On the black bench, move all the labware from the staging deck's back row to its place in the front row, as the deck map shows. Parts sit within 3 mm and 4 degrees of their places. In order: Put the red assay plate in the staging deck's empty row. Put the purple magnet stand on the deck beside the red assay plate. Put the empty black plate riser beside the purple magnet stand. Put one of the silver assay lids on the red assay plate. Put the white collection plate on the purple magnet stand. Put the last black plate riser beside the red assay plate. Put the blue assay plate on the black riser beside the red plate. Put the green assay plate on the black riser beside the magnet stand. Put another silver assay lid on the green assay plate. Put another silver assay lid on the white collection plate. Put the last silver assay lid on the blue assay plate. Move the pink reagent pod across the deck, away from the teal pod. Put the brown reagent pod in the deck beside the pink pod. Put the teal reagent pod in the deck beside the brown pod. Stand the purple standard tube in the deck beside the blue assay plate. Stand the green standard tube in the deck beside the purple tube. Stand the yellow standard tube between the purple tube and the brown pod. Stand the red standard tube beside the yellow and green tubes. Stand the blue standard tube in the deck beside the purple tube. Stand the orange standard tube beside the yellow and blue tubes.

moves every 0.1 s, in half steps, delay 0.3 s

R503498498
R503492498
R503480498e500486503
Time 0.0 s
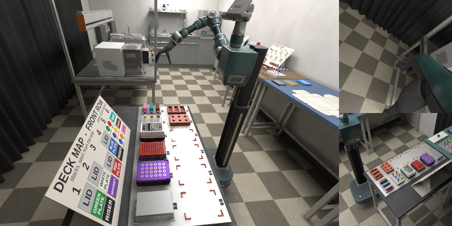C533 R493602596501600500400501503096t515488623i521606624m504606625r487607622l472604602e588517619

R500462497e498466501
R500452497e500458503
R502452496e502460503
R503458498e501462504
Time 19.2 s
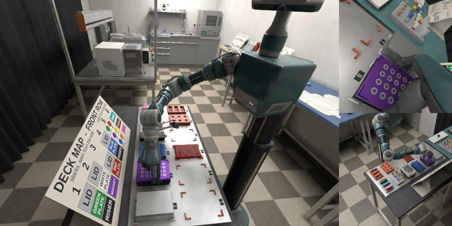C533 R493646356501600500511500401087t515496624i524599625m507596625r490543557l478541551e510599458

R603490508e510508520
R614492509
R616496508502498499500
R614502509
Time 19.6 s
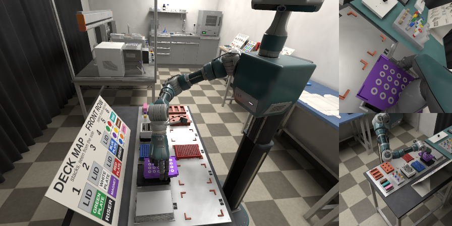C533 R503641357500600500511500401087t515496624i524599625m506596625r490543556l478542551e511598461

R597514507
R576532506
R548542503
R524540501
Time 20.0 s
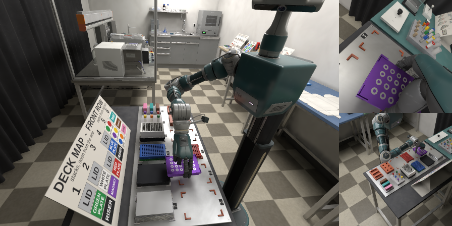C533 R526640359501600500511500401087t515496624i524599625m506596625r490543556l478542551e514602464

R507526499
R502512499
hold
hold
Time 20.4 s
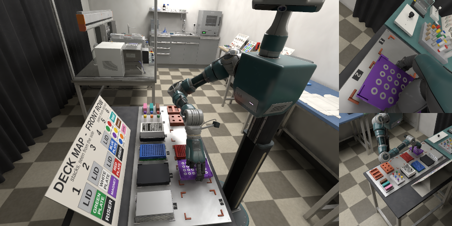C533 R537648360501600500511500401087t515496624i524599625m506596625r490543556l478542551e519608464

R504496499
R504498499
R503504500
R503510500501502502500
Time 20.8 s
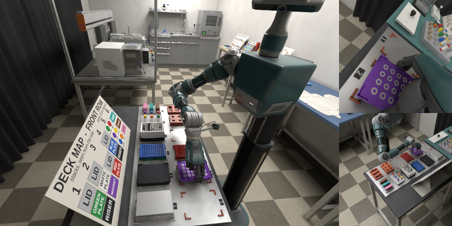C533 R537650360501600500511500401087t515496624i524599625m506596625r490543556l478542551e520609465

R503512500
R503510498
R502508499498500501500
R502504499
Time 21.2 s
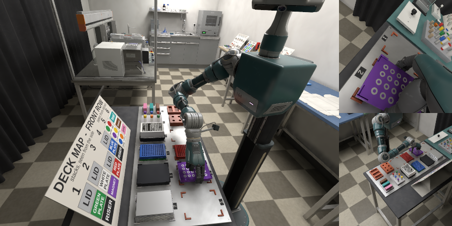C533 R537651361501600501511501401087t515496624i524599625m506596625r490543556l478542551e520609465

hold
hold
R502502499500500500500t501518502i499490502m500492500
Rt499500500i500500501m500500501
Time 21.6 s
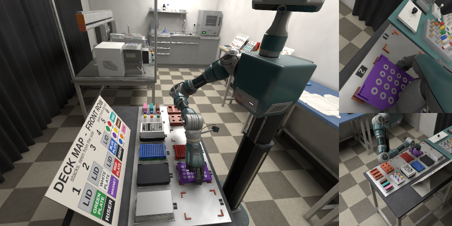C533 R537653361500600500511500401087t515496624i524599625m506596625r490543556l478542551e521610465

Rt500499500i500501500m500501500
Rt500499500i500501500m500501500
Rt500499500i500501500m500502499
Rt500499500i500502500m500503500
Rt500495499i500504499m500508500r500499502l501498502
Rr500498506l500499503
Rr500500505l501498506
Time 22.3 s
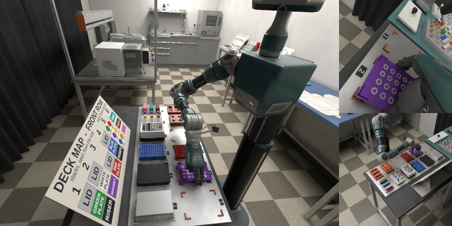C533 R537653361500600500511500401094t515492624i524603625m506599625r490543556l478542551e521610465

Rr500499503l500500504
Ri500499500r500500502
Rr500500502l500500502
R503488498r500500502
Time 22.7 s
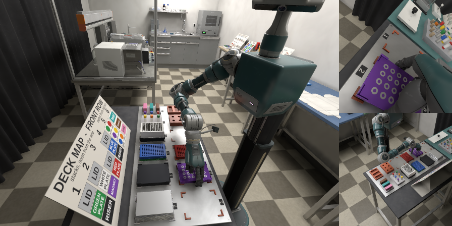C533 R537653361500600500511500401096t515487623i524607624m507606626r490542561l478540556e521610465

R503466498r500500502
R502438499t500505502i500493502m500495500r500499503l501499502
R499414498r500499502
R476420496i500495501m500496500
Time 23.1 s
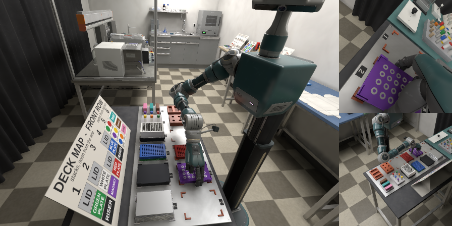C533 R537652361500600500511500401096t515487623i524605624m507607626r490541564l478540558e521610465

R440452491t500504501i500499500m500501500
R407482489t500507501i500499500m500498500r500500499l500500499
R395496489t500502500i500500499r500501500l501500500
R393498487t500502500i500499500m500498500r500501500
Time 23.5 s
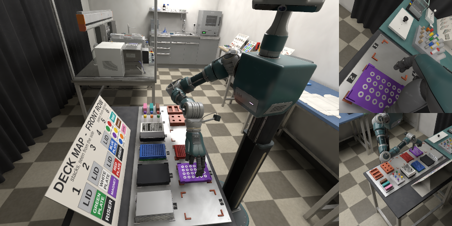C533 R534637360500600500511500401093t515492624i524599626m506602625r490540566l479539560e516605463

R396500488t500509501i500495501m500495500r500500498l500501498
R399504488t500499500i500501500m500498500r500499500l499500500
R405514489l500500501
R427526491i500503499m500501500
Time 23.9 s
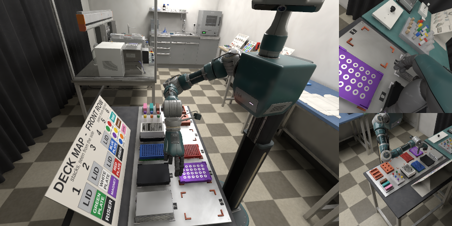C533 R512636358501600500511500401087t515497625i524598625m506600625r490541566l479539560e511599463

R461538495e500502490
R490534497
R500518500
hold
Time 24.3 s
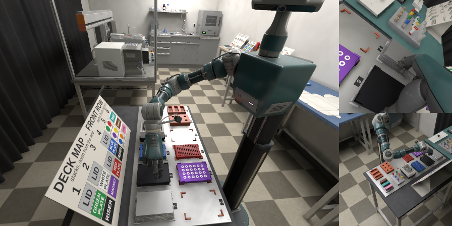C533 R494640356501600500511500401088t515496625i524599625m506598625r490540566l479539560e509597459

hold
hold
R503510498
R503522498500498500500
R502532499
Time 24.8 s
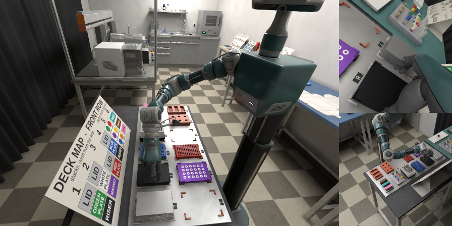C533 R493644356500600500511500401088t515495625i524599625m506598625r490540566l479539560e509597458

R502534499
R502528499
R503522500
R504512499i500498501
